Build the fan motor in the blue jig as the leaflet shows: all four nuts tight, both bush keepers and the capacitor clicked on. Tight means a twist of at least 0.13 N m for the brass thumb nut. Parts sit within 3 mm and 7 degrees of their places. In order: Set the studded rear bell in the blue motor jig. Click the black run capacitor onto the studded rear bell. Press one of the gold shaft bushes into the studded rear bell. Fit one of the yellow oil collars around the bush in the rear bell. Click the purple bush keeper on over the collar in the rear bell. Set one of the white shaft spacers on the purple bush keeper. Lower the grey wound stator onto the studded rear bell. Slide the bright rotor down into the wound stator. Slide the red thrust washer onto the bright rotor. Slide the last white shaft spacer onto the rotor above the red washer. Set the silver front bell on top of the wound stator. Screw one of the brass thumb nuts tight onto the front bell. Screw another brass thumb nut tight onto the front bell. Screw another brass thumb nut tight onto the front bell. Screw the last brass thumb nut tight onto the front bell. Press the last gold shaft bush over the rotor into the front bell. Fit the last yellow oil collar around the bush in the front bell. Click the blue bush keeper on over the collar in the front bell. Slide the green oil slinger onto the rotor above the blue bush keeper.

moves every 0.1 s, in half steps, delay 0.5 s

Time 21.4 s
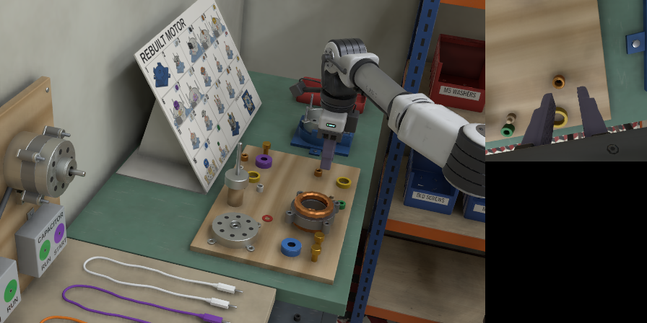C531 R555672536499600500527500596028e594617454

hold
R500510500
R498520500
R498524500
R500518500
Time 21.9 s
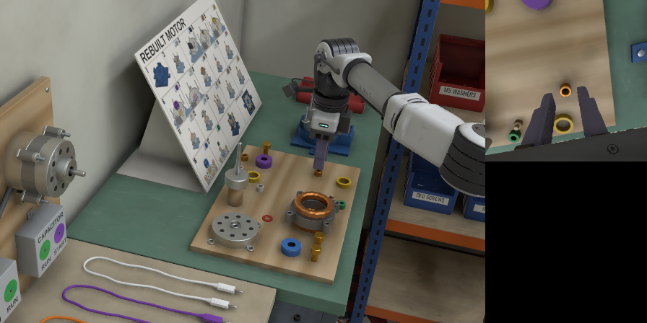C531 R551672535499600500527500596028e593617455

R500512500
R500506500
hold
hold
R500500500498500500482
hold
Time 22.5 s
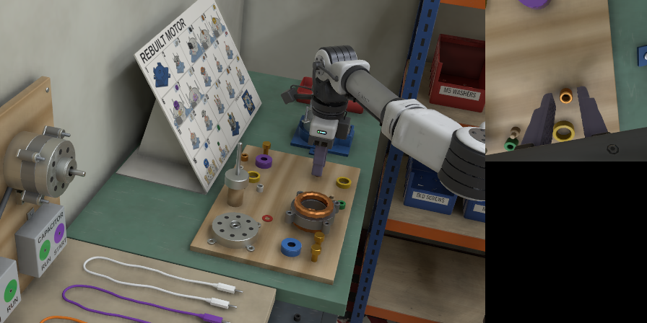C531 R551676535499600500527500596028e593619455

R500502500
hold
hold
hold
hold
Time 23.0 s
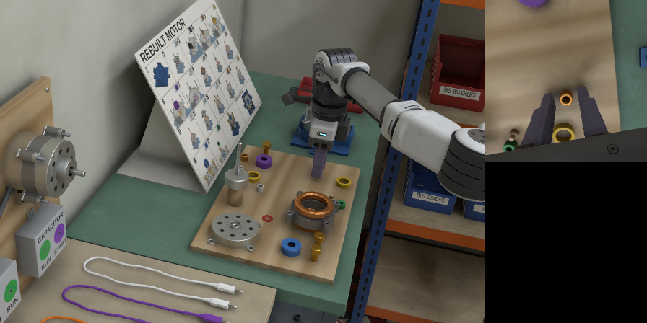C531 R551677535499600500527501596028e593619455

R500500500500500500494
hold
R500500500500500500504
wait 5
R500482500
R501462504
R503442520
R504436540
R507444572
R512460599
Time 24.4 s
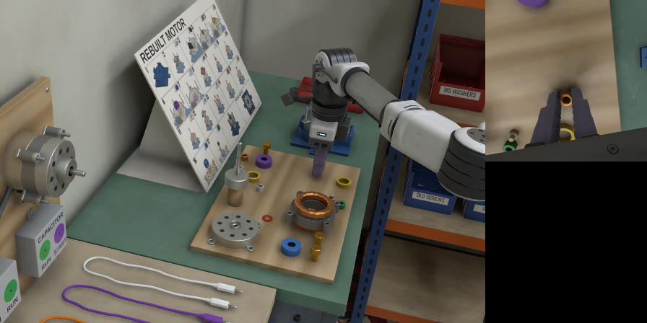C531 R551677535499600500527501596015e593619455

R516478615
R516490615
R514498603
R512504591502500500500
R510512573
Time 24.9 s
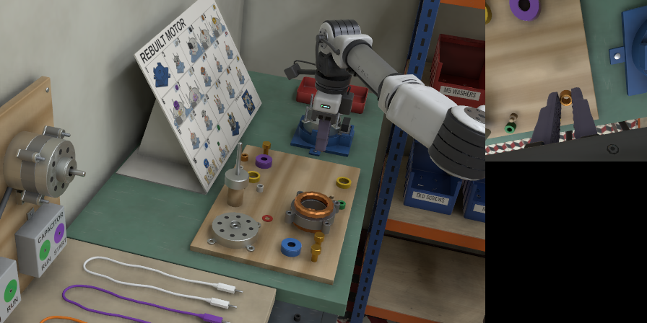C531 R552664543499600499527501596015e588612461

R507520556
R503526534
R503526516
R501516504
hold
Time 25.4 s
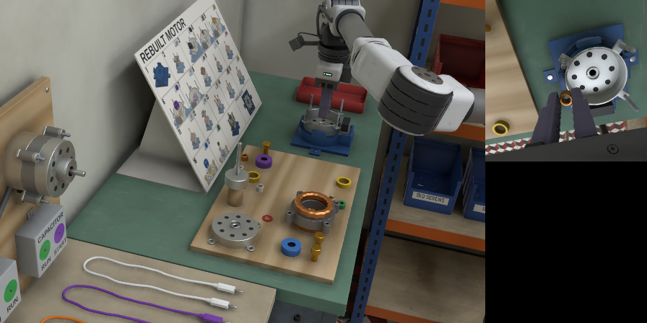C531 R556662570499600500527501596015e572607482

R500500498
hold
hold
hold
R500506500
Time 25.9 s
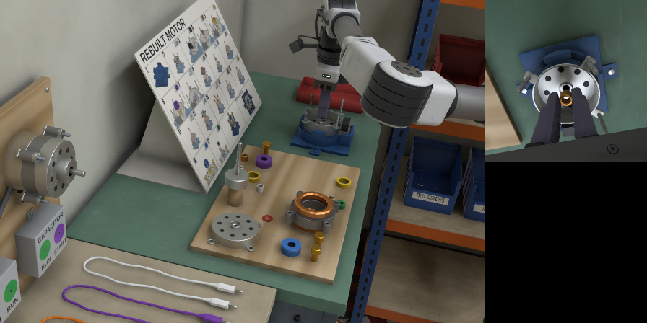C531 R557667579499600500527500596015e568610489

R500512500
R500518502
R500518502
R500516500
R500510500
hold
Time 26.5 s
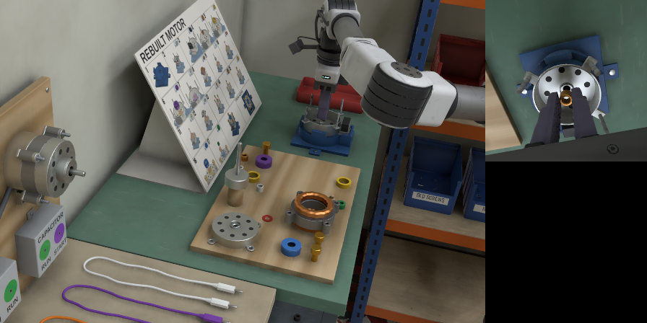C531 R557668578499600500527500596015e568610489

R500502500
hold
hold
R500502500500500500510
R500502500500500500509
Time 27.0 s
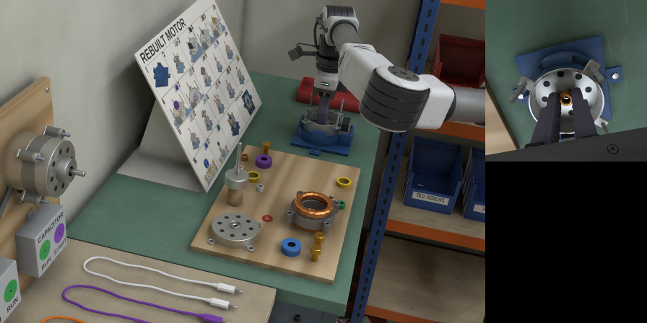C531 R557671579499600500527500596015e568612489

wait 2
R500496500
R502488500
R502486500
R500490500
R500496500
hold
R500500500500500500483
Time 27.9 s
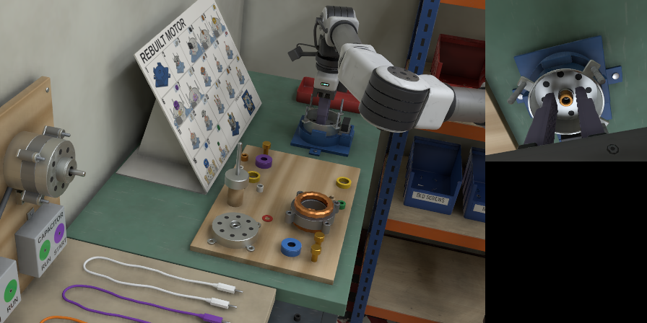C531 R557671579499600500527500596024e568612489

hold
hold
hold
hold
R500506500
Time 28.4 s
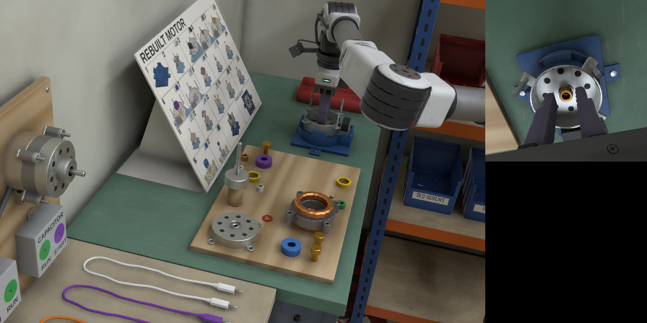C531 R557669579499600500527500596024e568611489

R500512500
R500516500
R500518500
R500522500
R500524500
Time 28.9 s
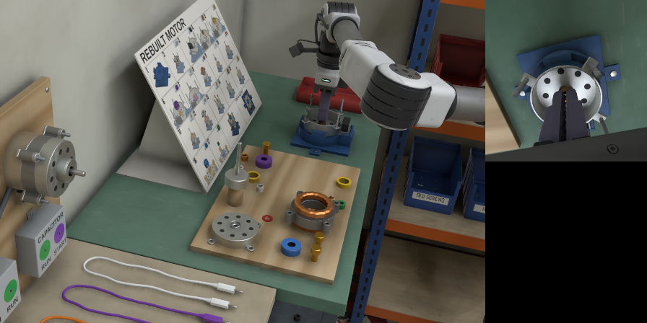C531 R557669579499600500527500596003e568611489

R500524500
R500526500
R500528500
hold
hold
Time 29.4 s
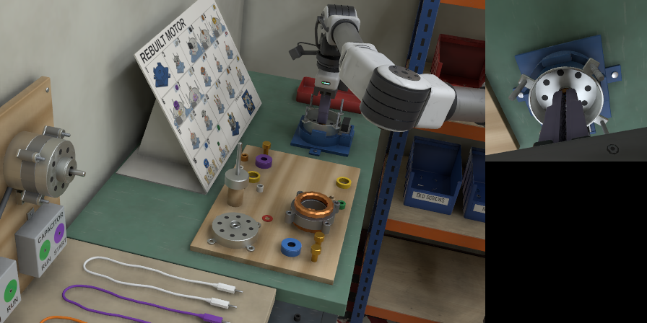C531 R557671579499600500527500596004e568611489

R500512500
R500496500500500500500
R500480498
R501462494500500500539
R502444477
R505436457
R510442421
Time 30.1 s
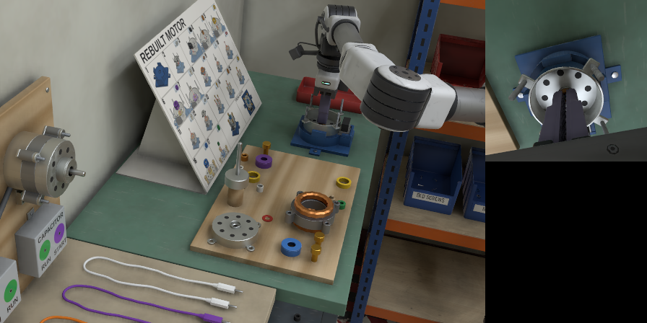C531 R557671579499600500527500596004e568611489

R514458395
R513476378
R515492376
R515510378500500498500
R514526384
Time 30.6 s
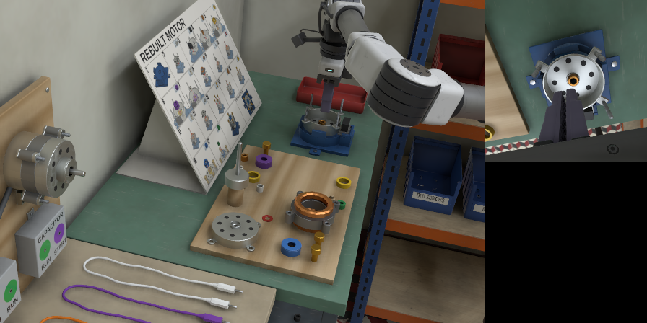C531 R558660574499600500527500596003e571607485

R511542405
R509556428
R507562456
R504560477
R500548490
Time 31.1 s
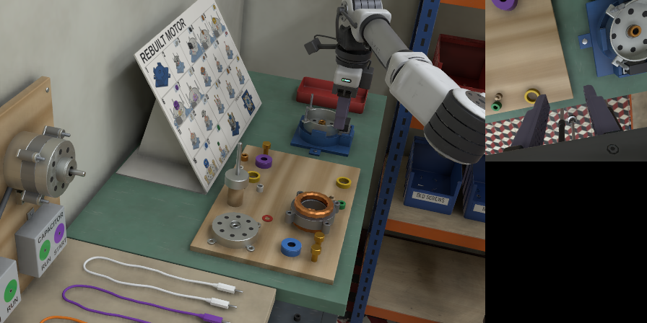C531 R561655545499600500527500596042e590609460

R499534496
R500518500
hold
hold
hold
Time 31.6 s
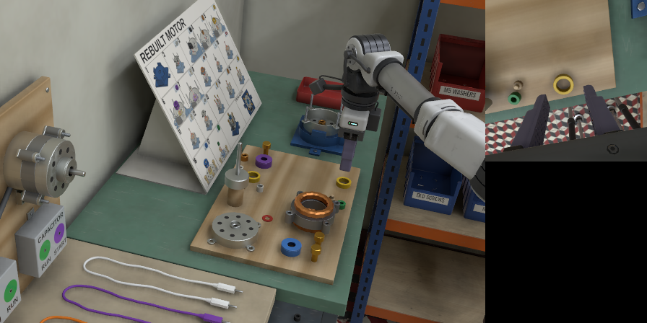C531 R563668528499600500527500596042e603619447

R500512500
R500522500
R500524500
R500520500
R500514500
hold
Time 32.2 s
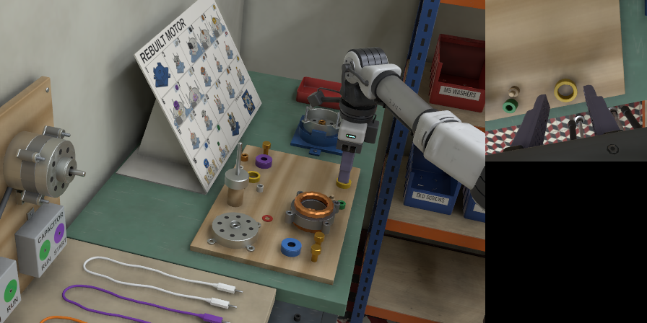C531 R563673527499600500527500596042e604622447

R500502500
R500502500500500500483
hold
hold
hold
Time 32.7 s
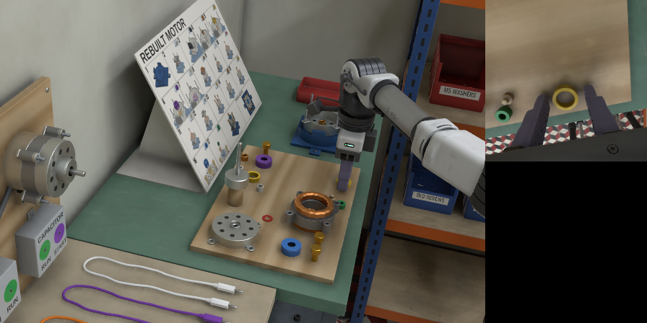C531 R563678528499600500527500596042e604624447

hold
hold
R500500500500500500496
hold
hold
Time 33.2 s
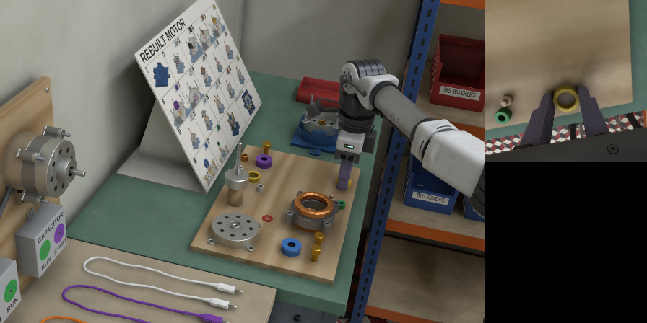C531 R563678528499600500527500596029e604624447

R500480500
R500458502
R498432511
R496418525
R492412554
R491420582
R487442607
R485466622e412452597
R484488628
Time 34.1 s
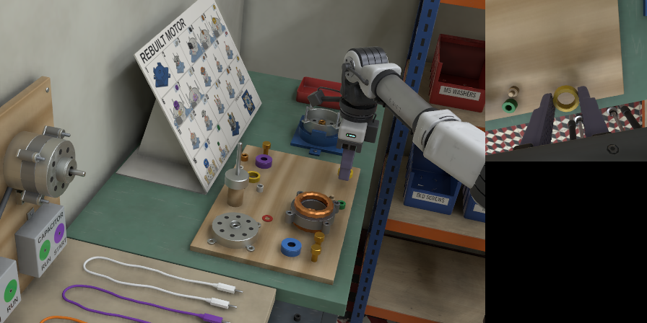C531 R563671528499600500527500596029e603620448

R485504624
R487524609
R488538591
R492548564
R494554539
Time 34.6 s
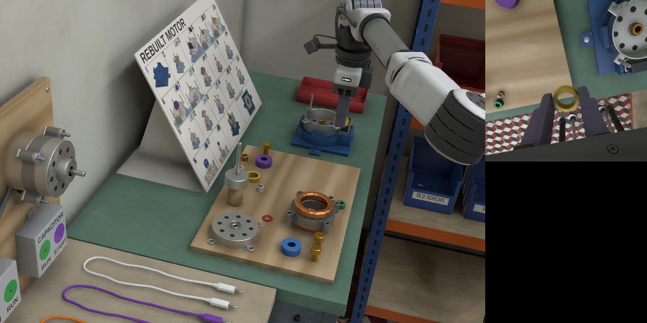C531 R560653550500600500527500596029e585607465

R497548517
R499536504
R500520500
hold
hold
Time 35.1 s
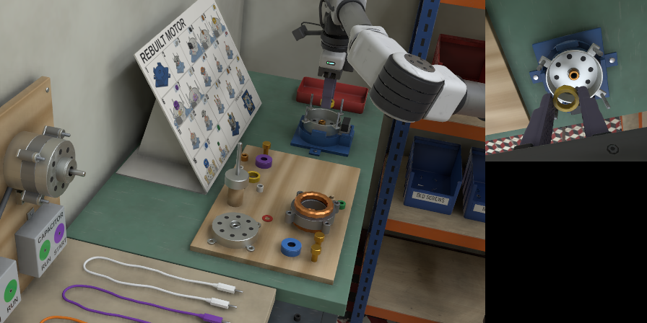C531 R558659576500600500527500596029e570606487

hold
R500506500
R500512500
R502518500
R502520500
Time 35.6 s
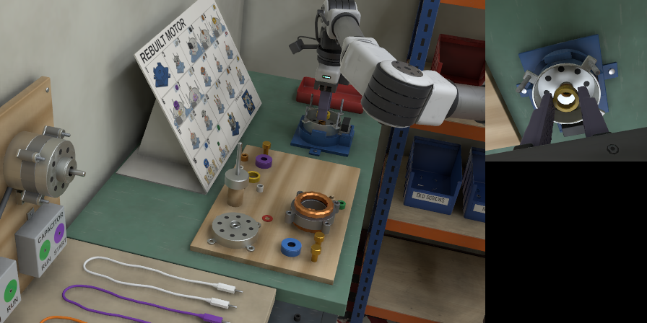C531 R557667579500600500527500596029e568609489

R500518500
R500516500
R500512500
R500510500
hold
hold
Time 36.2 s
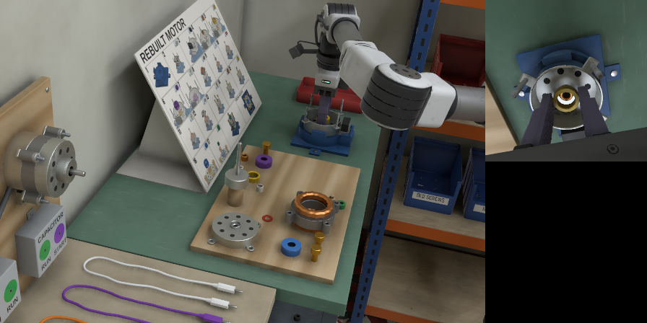C531 R557670579499600500527500596029e568611489

hold
R500500500500500500510
R500500500500500500508
hold
hold
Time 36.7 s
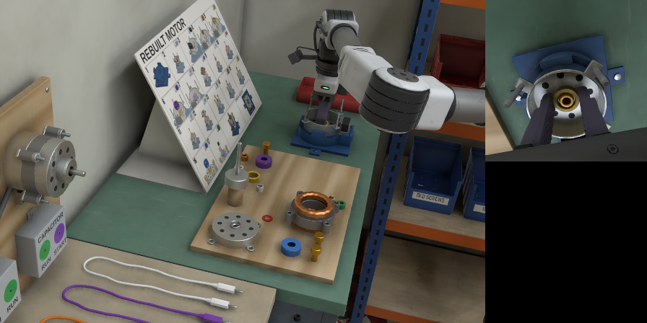C531 R557673579500600500527500596029e568612489

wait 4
R500480500500498500500
R498460498500496500510
R488438488500486500500
R476428474500476500500
R454430451500464500500
R434444429500454500500
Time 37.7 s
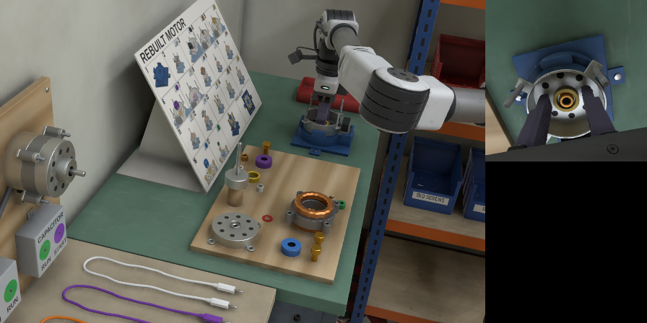C531 R557673579500600500527500596037e568612489

R419466414500446500500
R414484406500444500500
R415504408500444500500
R419520414498446500500
R434542427498454500500
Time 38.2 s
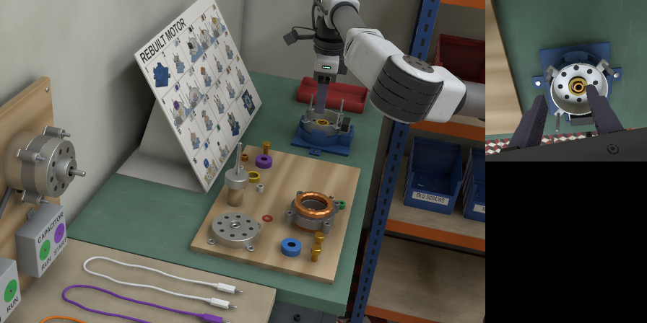C531 R552658573499600500511500599047e571605485

R451556445500464500500
R470562466500474500500
R483558480498480502500
R493548493498488502500
R498536498500494500500
